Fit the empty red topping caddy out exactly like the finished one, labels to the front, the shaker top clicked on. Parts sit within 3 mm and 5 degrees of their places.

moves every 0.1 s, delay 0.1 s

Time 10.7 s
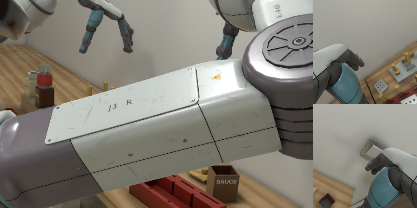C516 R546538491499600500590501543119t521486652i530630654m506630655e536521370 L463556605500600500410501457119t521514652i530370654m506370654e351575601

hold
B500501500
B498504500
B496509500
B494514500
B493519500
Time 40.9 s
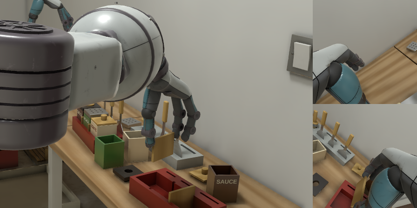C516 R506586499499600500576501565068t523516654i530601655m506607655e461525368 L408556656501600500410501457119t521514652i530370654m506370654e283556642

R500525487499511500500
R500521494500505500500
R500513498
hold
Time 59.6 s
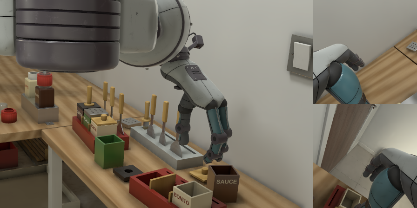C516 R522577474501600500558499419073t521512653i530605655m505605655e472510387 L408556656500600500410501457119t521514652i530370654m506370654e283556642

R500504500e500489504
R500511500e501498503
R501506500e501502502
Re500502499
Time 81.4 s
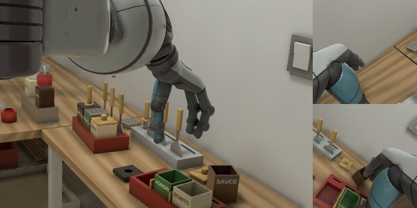C516 R512577488500600499579501561075t521511653i530605655m506606655e456507362 L408556656500600500410500457119t521514652i530370654m506370654e283556642

R516501509500483500500
R518507509500482500500
R519511509500481500500
R519512509501481500500e510501513
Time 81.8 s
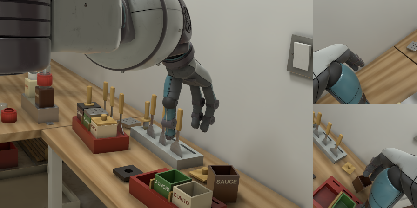C516 R517576491500600499565501576076t521510653i530606655m506606655e458507364 L408556656500600500410501457119t521514652i530370654m506370654e283556642

R519512510501481500500
R519513509500482500500
R519515509500481500500
R519514509500481500500
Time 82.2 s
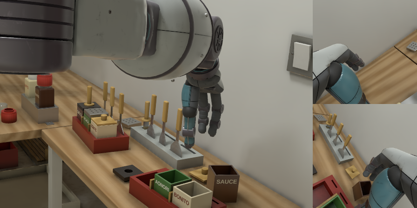C516 R525581494500600499542501591076t521510653i530606655m506606655e463508371 L408556656500600500410501457119t521514652i530370654m506370654e283556642

R519514510500481500500
R519515510500481500500
R519516510500481500500e516513528
R518517510500481500500e514513527
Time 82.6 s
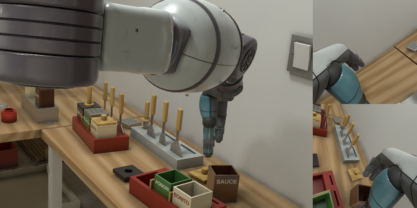C516 R531586498499600499520501598076t521510653i530606655m506606655e469513380 L408556656500600500410500457119t521514652i530370654m506370654e283556642

R517517509500482500500e514513529
R516519508500484500500
R512518506500489499500
R507517504500493500500
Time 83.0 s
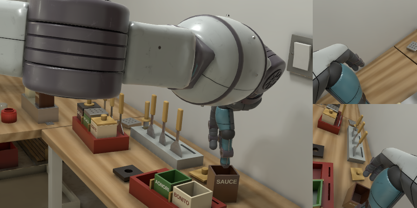C516 R538593502499600499494501600076t521510653i530606655m506606655e475519391 L408556656500600500410500457119t521514652i530370654m506370654e283556642

R503510501
hold
R500500500500500499500
hold
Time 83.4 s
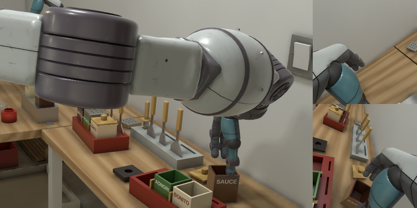C516 R541598503499600500486500599076t521510653i530606655m506606655e476523395 L408556656500600500410500457119t521514652i530370654m506370654e283556642

hold
R500504500t500503500i500497500m500496500
R500508500t500504500m500498499
R500514500t500501500i500499500
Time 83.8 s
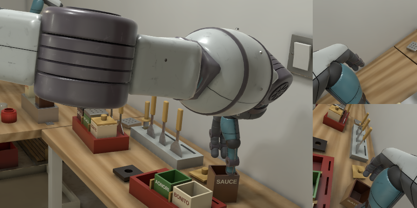C516 R541599503499600500485500599075t521510653i530605655m506606655e476523395 L408556656500600500410501457119t521514652i530370654m506370654e283556642

R500516501t500501500i500499500m500499500
R500516501t500507500i500495500m500497500
R500512501t500501500i500499500m500499500
R500507500t500504500i500497500m500499500
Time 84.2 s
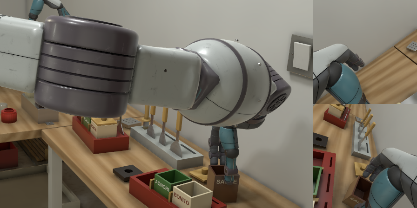C516 R541605503499600500485500599069t521514653i530602655m506603654e476526396 L408556656500600500410500457119t521514652i530370654m506370654e283556642

Rt500498500i500502500e500497500
Rt500498500
hold
hold
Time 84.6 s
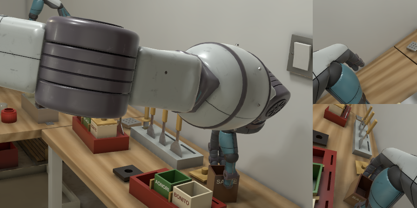C516 R541606503499600500485500599066t521515653i530602655m506602654e477526396 L408556656500600500410500457119t521514652i530370654m506370654e283556642

Rt502510500i500493500m499495501
hold
Ri500493500m500494500
Ri500494500m500493500
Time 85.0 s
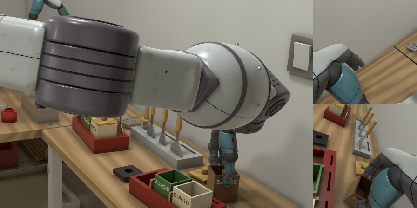C516 R541606503499600500485500599056t523521654i530597655m505598655e477526396 L408556656500600500410501457119t521514652i530370654m506370654e283556642

Rt501506499i500494500m500493499
Rm500493499
Rt500507499i500497500m500492499
hold
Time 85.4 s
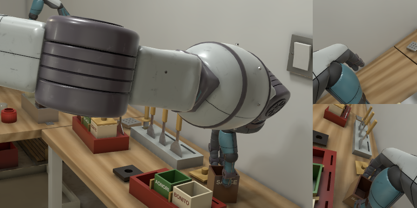C516 R541606503499600500485500599054t523520653i530595655m505595655e477526396 L408556656500600500410501457119t521514652i530370654m506370654e283556642

hold
Rm501494499
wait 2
R500491500
R498481500500501500500
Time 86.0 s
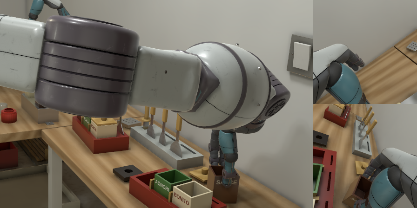C516 R541606503499600500485500599054t523520653i530594655m506593656e477526396 L408556656500600500410501457119t521514652i530370654m506370654e283556642

R493466500500505499500
R485458499500511500500e492474479
R479457499500516500500
R475466498500519500500
